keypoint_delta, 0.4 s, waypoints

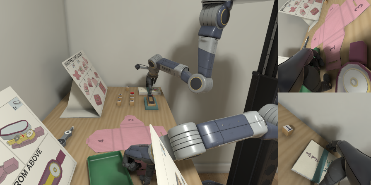R 75 409 1171, 0 100 0, -7 0 100, 96, tips 15 -20 119, 21 114 120, 4 114 120, -13 115 117, -28 112 97. L 1 430 439, -27 96 -4, 55 12 -83, 14, tips 17 -27 107, 18 -67 108, 6 -44 75, -10 -40 66, -22 -39 59. Base. Camera 430, 1 35 94, 100 -2 0

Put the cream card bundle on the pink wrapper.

R500505500500500500500500500t500504502i500496502m500497502r500496503l500497502 L501503499502500497497499504t500504501i500500500m500500500r500500500l501500500 B500500500
